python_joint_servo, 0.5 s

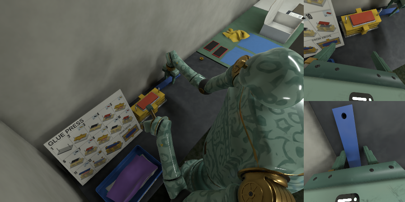R joints 23 21 34 75 142 125 40, 390 -546 16, 0 -1 -100, -85 52 -1, 54. L joints 35 4 -49 111 64 -104 33, 414 -88 181, 28 -55 -78, -89 -46 1, 110. Torso joints 382. Base. Camera 315 383 992, 13 -59 -80, -98 -21 0
right.servo_j([0.395, 0.362, 0.588, 1.308, 2.486, 2.190, 0.699])
right.gripper.move(0.054)
left.servo_j([0.618, 0.078, -0.854, 1.930, 1.122, -1.816, 0.577])
left.gripper.move(0.110)
torso.move(0.382)
base.move(0.000, 0.000, 0.000)

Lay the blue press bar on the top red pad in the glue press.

right.servo_j([0.382, 0.360, 0.585, 1.327, 2.485, 2.203, 0.690])
right.gripper.move(0.038)
